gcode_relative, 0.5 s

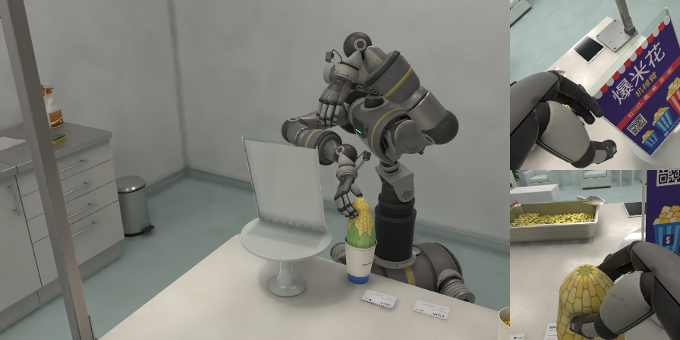R 371 410 244, -35 61 -70, 87 50 0, 36, tips 13 13 105, 18 61 106, 3 62 105, -11 57 103, -23 57 92. L 482 425 542, -3 -23 -97, -79 -59 16, 28, tips 13 -19 104, 17 -60 105, 4 -60 105, -10 -60 102, -23 -62 92. Camera 919 1627 930, -18 -91 -38, -98 20 -4

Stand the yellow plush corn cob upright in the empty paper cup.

T1 G91 G1 X0.7 Y0.4 Z-49.2 A0.0 B0.0 C0.0 S20.9
T2 G91 G1 X0.0 Y0.1 Z0.0 A0.0 B0.0 C0.0 S28.3
